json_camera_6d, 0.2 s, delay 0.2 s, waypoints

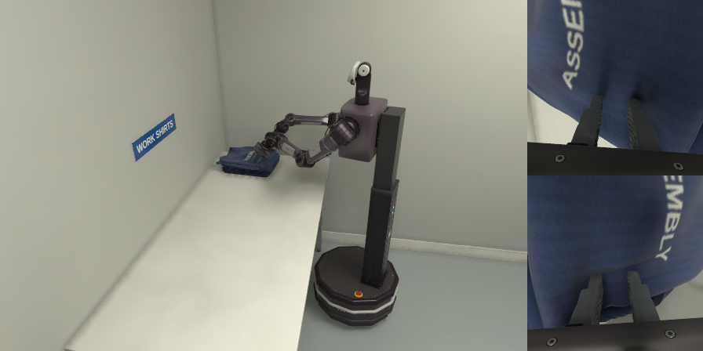R 18 -174 2506, -51 67 54, -82 -58 -4, 25. L -55 -94 2362, -50 67 54, 82 57 5, 25. Base. Camera 1909, -4 -88 -47
{"right": {"position": [0.018, -0.174, 2.506], "rotation": [-0.281, 0.462, -0.841, -0.816, -0.577, -0.044], "gripper": 0.025}, "left": {"position": [-0.055, -0.094, 2.362], "rotation": [0.279, -0.465, 0.840, 0.818, 0.574, 0.046], "gripper": 0.025}, "base": [0.000, 0.000, 0.000]}

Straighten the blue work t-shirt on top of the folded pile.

{"right": {"position": [0.023, -0.172, 2.507], "rotation": [-0.281, 0.462, -0.841, -0.816, -0.576, -0.043], "gripper": 0.026}, "left": {"position": [-0.045, -0.091, 2.362], "rotation": [0.279, -0.462, 0.842, 0.816, 0.576, 0.046], "gripper": 0.026}, "base": [0.000, 0.000, 0.001]}
